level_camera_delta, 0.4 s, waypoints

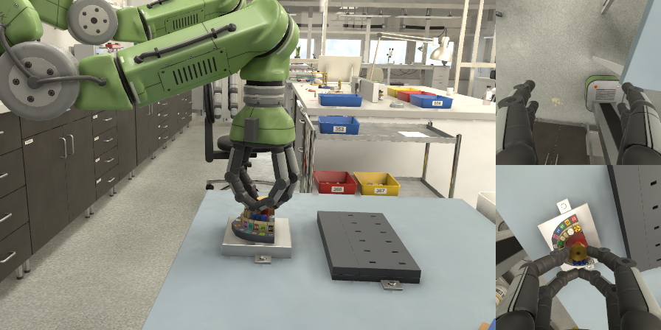R 25 226 694, 0 100 0, 92 0 -40, 19, tips 18 -17 146, 18 18 146, -18 5 142, -18 -5 142. L -53 141 1153, 0 100 0, 8 0 -100, 126, tips 18 74 147, 18 -74 147, -18 -74 147, -18 74 147. Base. Camera 298, 1 24 97, 100 -2 0

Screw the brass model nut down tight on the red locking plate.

R496498501500523501485t500520491i500470485m500484491r500516491 L500500500 B500500500
